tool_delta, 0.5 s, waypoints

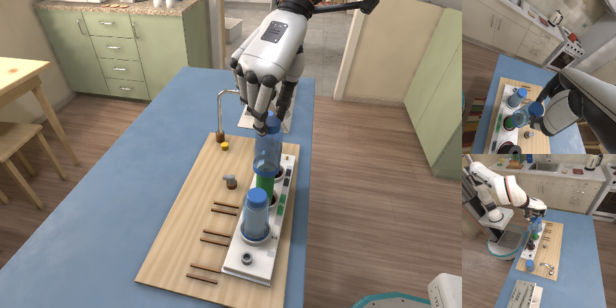R 74 317 457, 0 100 1, -65 1 -76, 21, tips 22 37 177, 22 95 178, 9 64 89, -14 60 80, -31 59 72. Base. Camera 606, -1 66 75, 100 2 0

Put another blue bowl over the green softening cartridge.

R502501554500500500485t501511498i501489498m500500500r499500501l501500500
